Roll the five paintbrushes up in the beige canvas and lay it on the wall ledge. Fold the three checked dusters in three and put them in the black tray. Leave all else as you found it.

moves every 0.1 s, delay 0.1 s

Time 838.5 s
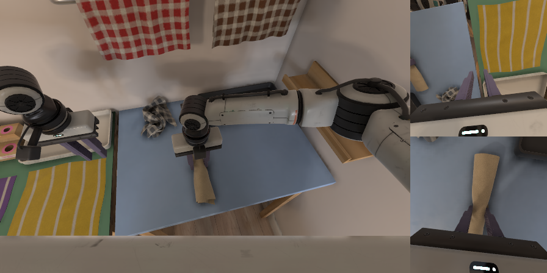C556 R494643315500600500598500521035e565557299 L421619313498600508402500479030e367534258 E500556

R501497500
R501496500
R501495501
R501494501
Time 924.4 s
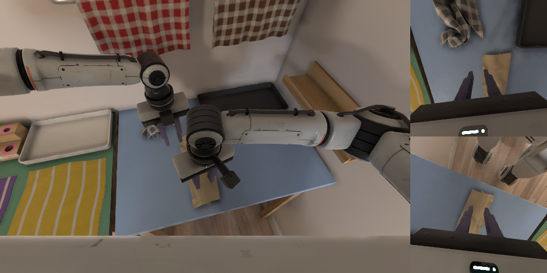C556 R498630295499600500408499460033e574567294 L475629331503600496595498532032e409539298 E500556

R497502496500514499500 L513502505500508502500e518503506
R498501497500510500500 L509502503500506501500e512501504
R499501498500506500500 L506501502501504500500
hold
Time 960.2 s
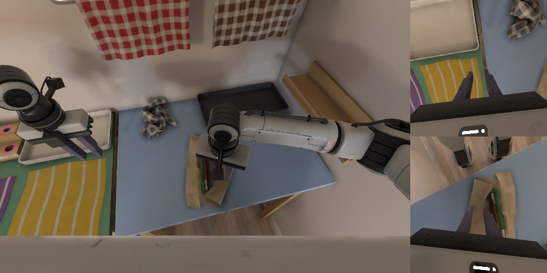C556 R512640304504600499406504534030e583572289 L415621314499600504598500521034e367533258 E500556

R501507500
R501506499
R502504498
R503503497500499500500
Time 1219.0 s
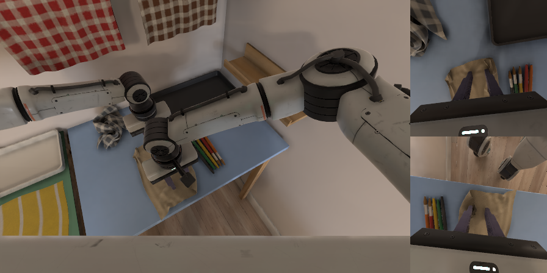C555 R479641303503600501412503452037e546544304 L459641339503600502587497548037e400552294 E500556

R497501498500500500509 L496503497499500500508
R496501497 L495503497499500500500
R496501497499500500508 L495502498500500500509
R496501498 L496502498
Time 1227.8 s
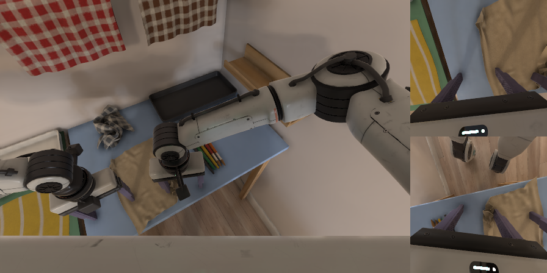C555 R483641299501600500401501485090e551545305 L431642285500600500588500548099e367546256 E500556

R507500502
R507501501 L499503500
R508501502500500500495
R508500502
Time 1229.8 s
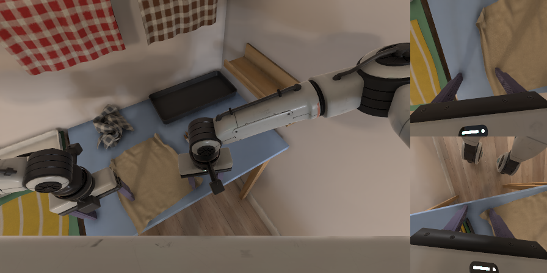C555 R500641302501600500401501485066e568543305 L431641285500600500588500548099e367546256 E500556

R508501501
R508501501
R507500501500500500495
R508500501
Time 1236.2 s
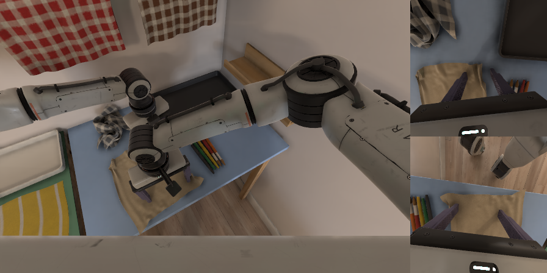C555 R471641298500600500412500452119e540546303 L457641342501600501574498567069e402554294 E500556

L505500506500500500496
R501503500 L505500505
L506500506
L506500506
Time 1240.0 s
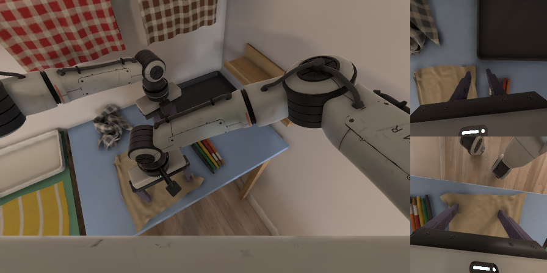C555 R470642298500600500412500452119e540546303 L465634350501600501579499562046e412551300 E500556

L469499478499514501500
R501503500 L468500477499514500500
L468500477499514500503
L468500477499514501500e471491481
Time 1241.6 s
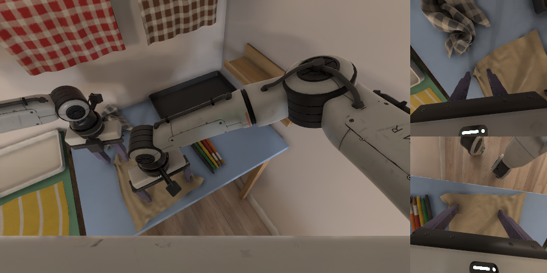C555 R471642298500600500412500452119e540546303 L426639322499600500598501519049e376546272 E500556

L500503501
hold
L500501500
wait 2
L500501500500501500500
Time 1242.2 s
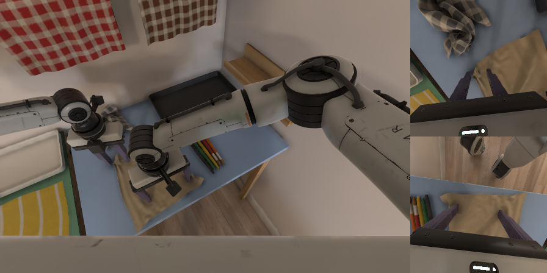C555 R471642298500600500412500452119e540546303 L426640322499600500598501519049e376547273 E500556

L500502500
L500503500500501501500
L500503500
R501503500 L500502500
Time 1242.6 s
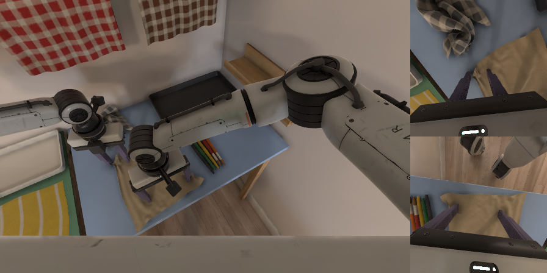C555 R471642298500600500412500452119e540546303 L426641322498600500598502518049e376547273 E500556

hold
L497500500
R501504500 L494500499
L493500499
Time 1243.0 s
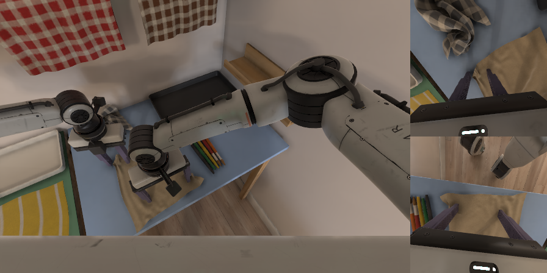C555 R471641298500600500412500452119e540546303 L425641322498600500598502518049e376547273 E500556

L493500499
L492501499
L492501499500500500497
L493500499
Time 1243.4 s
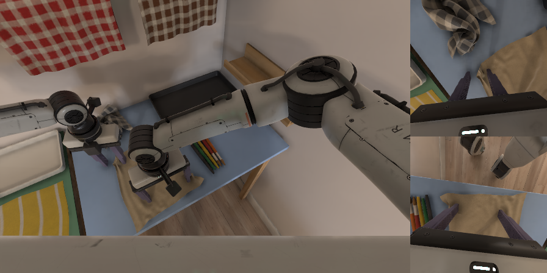C555 R471642298500600500412500452119e540546303 L422641321498600500598502518049e375547271 E500556

L493500499
L493500499
L493500499
L493500499
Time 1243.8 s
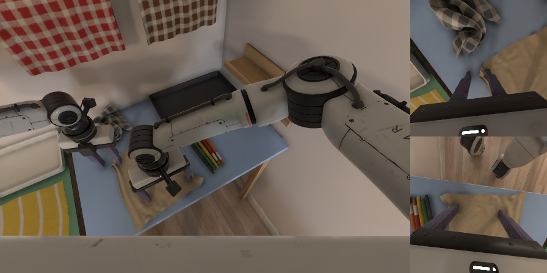C555 R471642298500600500412500452119e540546303 L419641320498600500598502518046e373546269 E500556

L493500498
L493500499
L493501499500500500497
L493501499
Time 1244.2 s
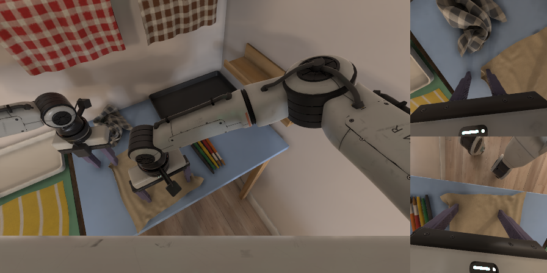C555 R471642298500600500412500452119e540546303 L416641320498600500598502518046e372546267 E500556

L492500499
L492500499
L493500499
L493500499
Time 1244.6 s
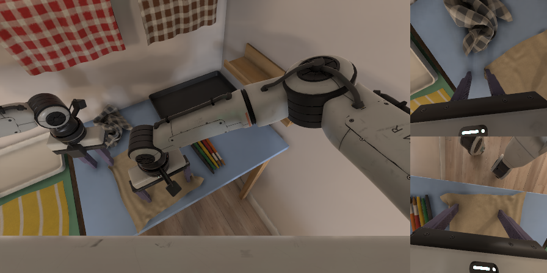C555 R471642298500600500412500452119e540546303 L412641319498600500598502518043e371545265 E500556

L493500499
L493501498500500500497
L493501498
L493500499
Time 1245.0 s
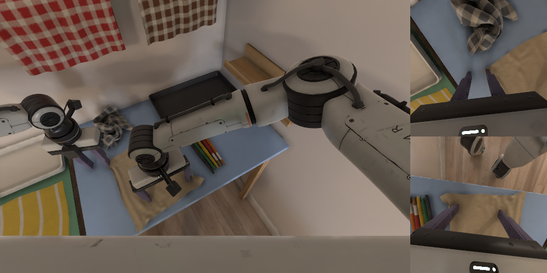C555 R471642298500600500412500452119e540546303 L409641319498600500598502518043e370545263 E500556

L493500499
hold
hold
hold
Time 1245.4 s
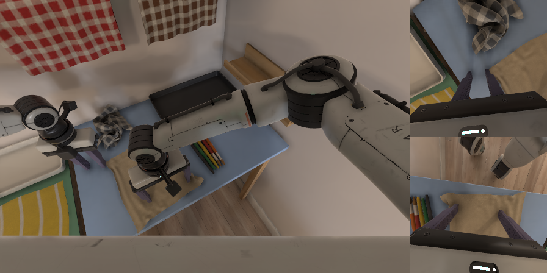C555 R471642298500600500412500452119e540546303 L407641318498600500598502518040e369544261 E500556

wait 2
R501502500 L500498500
R501499500 L500496501
R501495500 L501492501
R500490499 L502488501
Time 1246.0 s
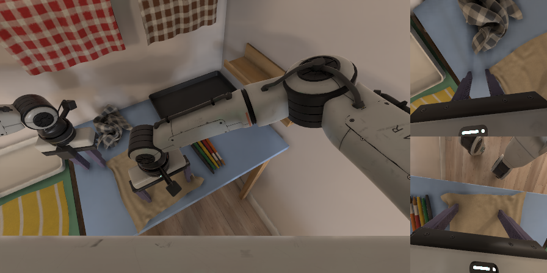C556 R471641298500600500412500452120e540546303 L407640318498600500598502518040e369544261 E500556

R502487498 L506486503500499500500
R504487498500500500487 L512487505500498500500e503495508
R506490497500499500500 L521490510500496500500e508497517
R508493496500499500473 L529493516500494500500
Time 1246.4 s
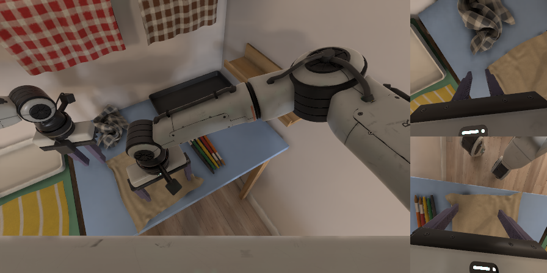C555 R472636297500600500412500452120e542543304 L410635319498600500598502519040e369542262 E500556

R511495495500499500500 L535496520499492499500
R512496495500499499487 L539498522500491499500
R512496494500498499500 L541499522500491500500
R513496494499498500486 L541499522500491500500
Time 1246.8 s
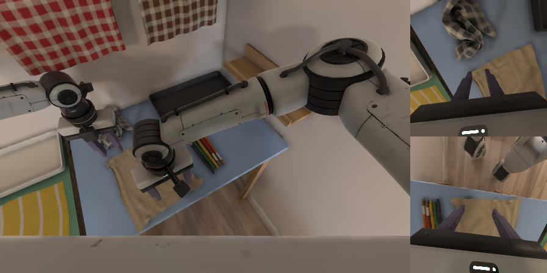C556 R476634295500600501413501450080e546541305 L425632327499600499595501530040e377544274 E500556

R513497494 L541498523501491499500
R512497494500499500487 L542498523501491499500e531504528
R512497494500498499500 L541498522500492500500e534501528
R513496494500498499487e507494501 L541498522501492500500
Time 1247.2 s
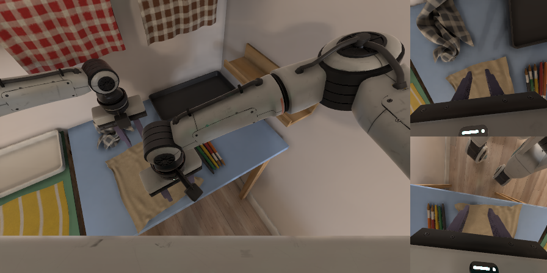C556 R481632292500600500414500448053e551539306 L443632337499600499590501543040e390547288 E500556

R512496494e508494501 L539499522501492499500
R509497495500499500500e508495501 L537500521501493499500
R506499497e507497501 L534502519501495500500
R504499499e503499500 L530503517
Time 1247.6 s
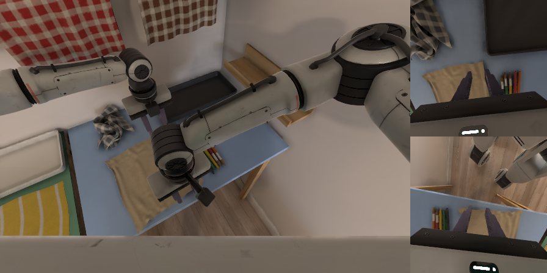C555 R486631290501600501416501446040e555537306 L460632347500600499584501554040e406548298 E500556

R502500499e501500500 L525505514501499500500
Re499500500 L520507512
L513509508
L508508505
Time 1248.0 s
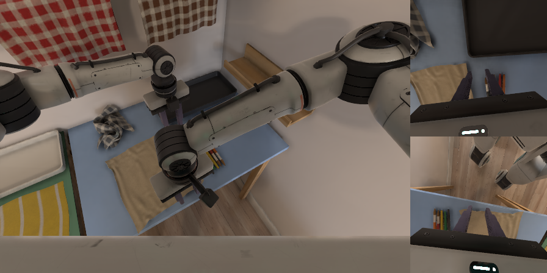C555 R488631290501600500416501446040e555537306 L472634353499600499583501556040e420550302 E500556

L503508502
L501508501
R500500500 L500506500
L500504500
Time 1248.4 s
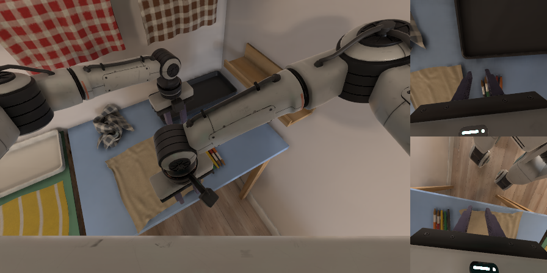C556 R488630290501600500416501446040e555536306 L474637354500600500583500556040e423552303 E500556

hold
hold
hold
L500505500500500499500
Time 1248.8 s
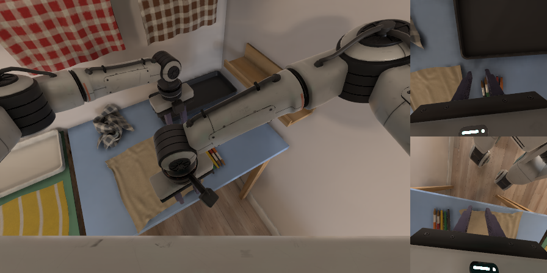C556 R488630290501600500416501446040e555536306 L474638354500600500583500556040e423552303 E500556

L501510499
L503508496
L505503493
L505500492
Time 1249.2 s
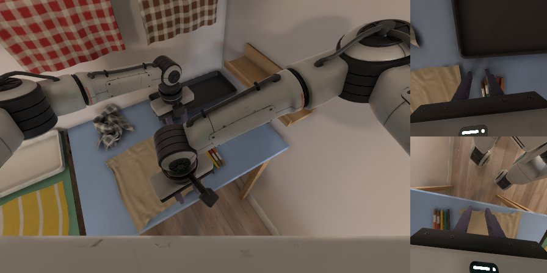C556 R488630290501600500416501446040e555536306 L475641353501600500583500556040e423554302 E500556

L505500492
L505501492
L505501492
L506500490
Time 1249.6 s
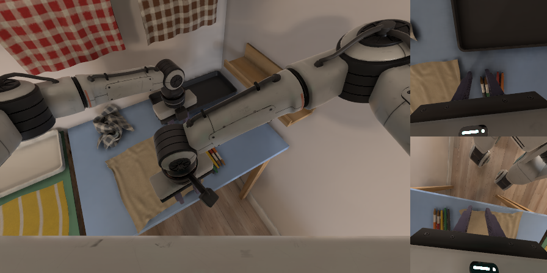C556 R488630290501600500416501446040e555536306 L477641350500600500583500556040e422554302 E500556

L508499487
L508500486
L508500487
L508500487
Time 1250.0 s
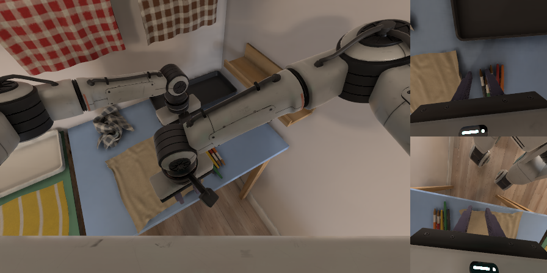C556 R488630290501600500416501446040e555536306 L481641344500600500583499556040e421555301 E500556

L508500486
L508500486
L508500486
L508500486e501498501
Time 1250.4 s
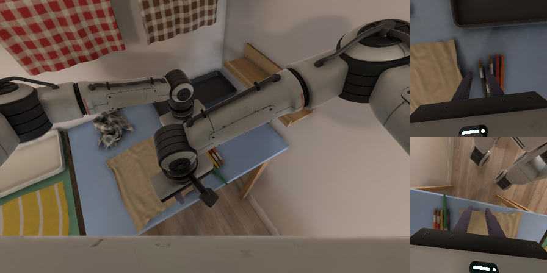C556 R488630290501600500416501446040e555536306 L484641338500600500583499556040e421555301 E500556

L507500487
L505500493
hold
L500500500
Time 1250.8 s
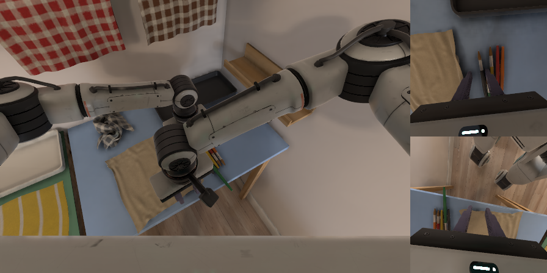C556 R488630290501600500416501446040e555536306 L487641334500600500583499556040e421555301 E500556

hold
L500500500500501500490
L501500502
L502500503499500501480
L504500503
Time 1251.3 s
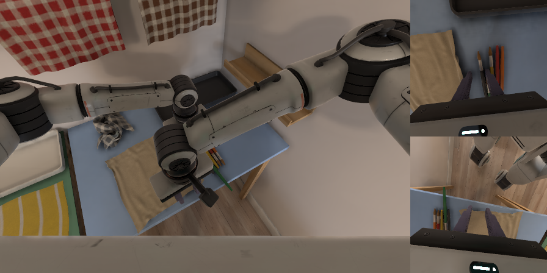C556 R488630290501600500416501446040e555536306 L487641334500600500583500555040e421555301 E500556

L504500503500500500500
L502500502
L501500501
hold
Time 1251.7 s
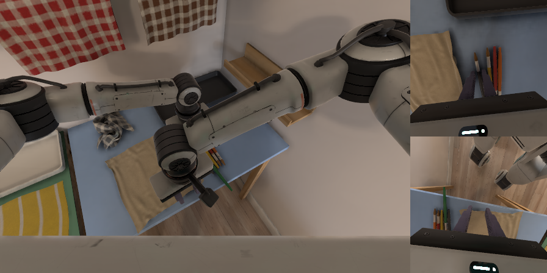C556 R488630290501600500416501446040e555536306 L488641335500600499583501555020e424555302 E500556

L500500500500500500490
hold
L500500500500500500494
L500500500500500500494
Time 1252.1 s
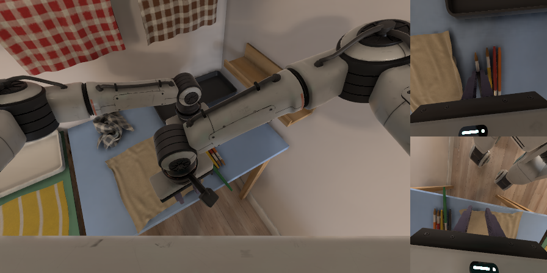C556 R488630290501600500416501446040e555536306 L488641335500600499583500555012e424555302 E500556

L500500500500500500494
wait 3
L500498500
L500495500
L499491501
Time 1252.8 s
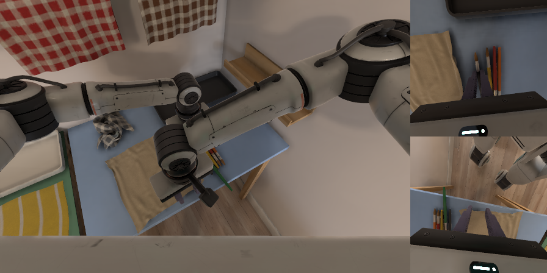C556 R488630290501600500416501446040e555536306 L488640335500600499583500555011e424555302 E500556

L498488500501499500500
L496486499
L493485497
L488487494
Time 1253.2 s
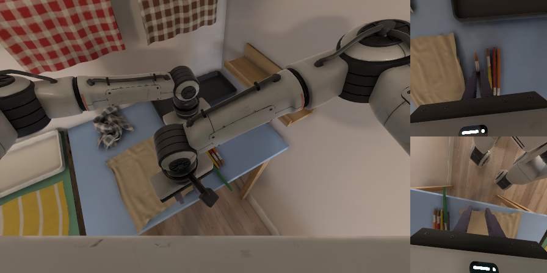C556 R488630290501600500416501446040e555536306 L487635335500600501583500556011e421553302 E500556

L482491492
L477494490
L474496488
L474499488
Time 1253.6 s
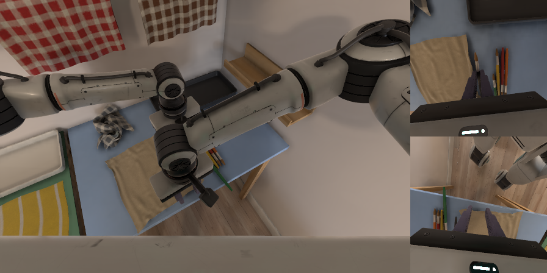C556 R488630290501600500416501446040e555536306 L478631331500600501583499556011e413550300 E500556

L474501488e476495490
L474502487
L475503487
L475504487
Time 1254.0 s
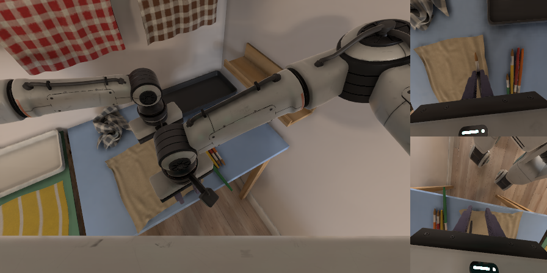C556 R488630290501600500416501446040e555536306 L467631326500600501583500556011e401548295 E500556

L475503488
L476504489
L478505489
L482506491
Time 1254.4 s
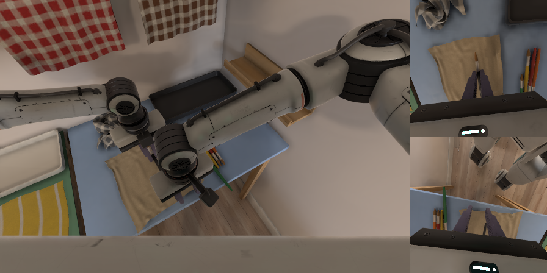C556 R488630290501600500416501446040e555536306 L456633321500600500583500556011e391548289 E500556

L486507493
L489509495
L492509496
L495508498
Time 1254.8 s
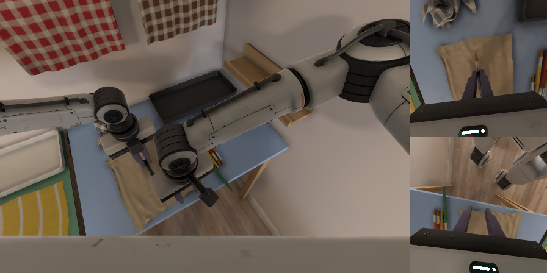C556 R488630290501600500416501446040e555536306 L450636318500600500583500556011e386549284 E500556

L498508499
L499507499
L500505500
L500503500
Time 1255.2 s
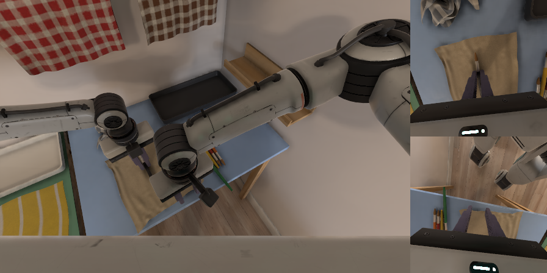C556 R488630290501600500416501446040e555536306 L449639317500600500583500556011e386550283 E500556

L500502500
hold
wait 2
L500500500500500500509
hold
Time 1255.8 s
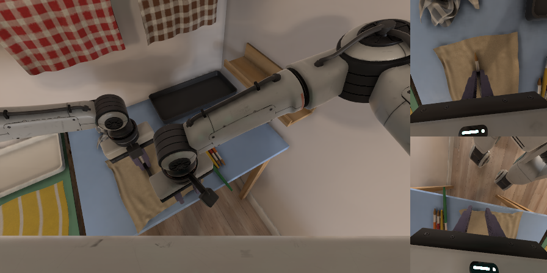C556 R488630290501600500416501446040e555536306 L449640317500600500583500556011e386551283 E500556

L500500500500500500510
L500500500500500500509
hold
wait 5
L500498500
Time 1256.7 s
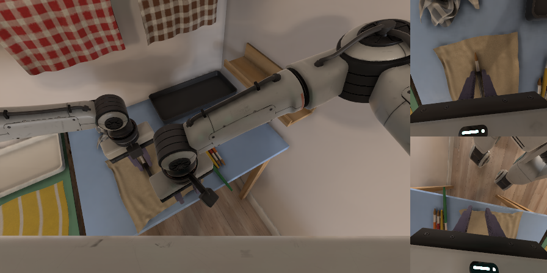C556 R488630290501600500416501446040e555536306 L449640317500600500583500556020e386551283 E500556

L500496500
L500492500
L500489500
L503488502
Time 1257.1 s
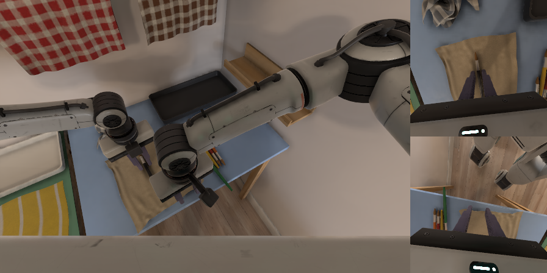C556 R488630290501600500416501446040e555536306 L449638317500600500583500556020e385550283 E500556

L507488504500500500508
L513489507
L518492510500501500516e514495514
L522495513500502500500
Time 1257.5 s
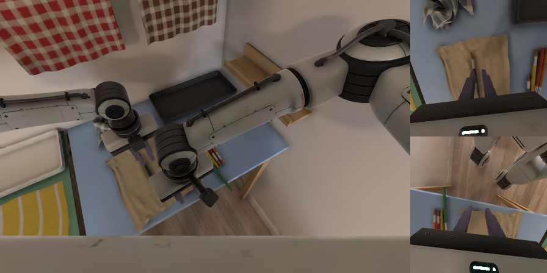C556 R488630290501600500416501446040e555536306 L453633320500600500583500556020e387548285 E500556

L525496514500502500525
L527497514
L527497515500501500508
L527497515500502500500
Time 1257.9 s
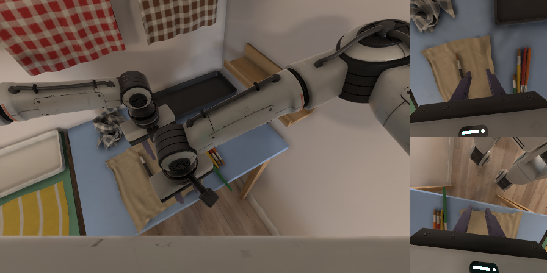C556 R488630290501600500416501446040e555536306 L465631326500600500584500554053e397548293 E500556

L527498515
L527499514
L527501514
L526502514
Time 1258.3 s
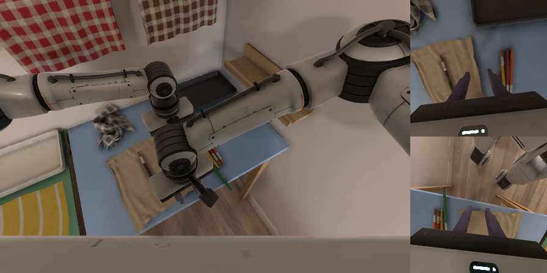C556 R488630290501600500416501446040e555536306 L477631332500600500585501552053e409549299 E500556

L526502514
L527503513
L526503513
L523504513
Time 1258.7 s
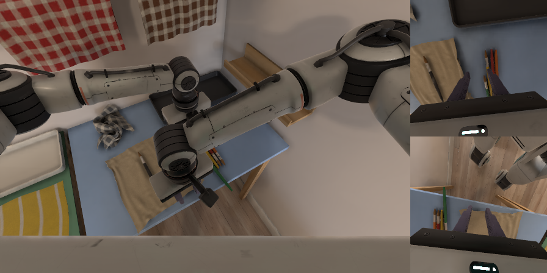C556 R488630290501600500416501446040e555536306 L488632338500600499585501552053e422551303 E500556

L520505511e523501503
L515506507e517500502
L509507505
L505509503
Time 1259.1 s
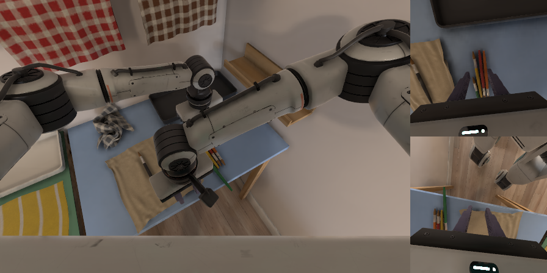C556 R488630290501600500416501446040e555536306 L496634342500600500585501552053e432551304 E500556

L502510501
L501510500
L500509500
L500508501
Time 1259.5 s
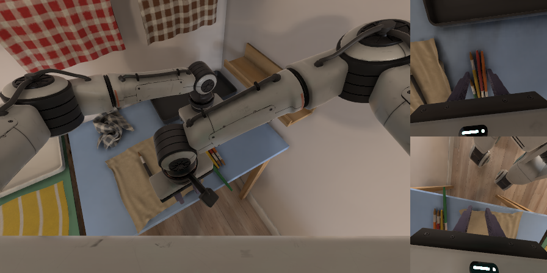C556 R488630290501600500416501446040e555536306 L497638342500600500585500552053e435554304 E500556

L500507501
L500504500
L500502499
hold
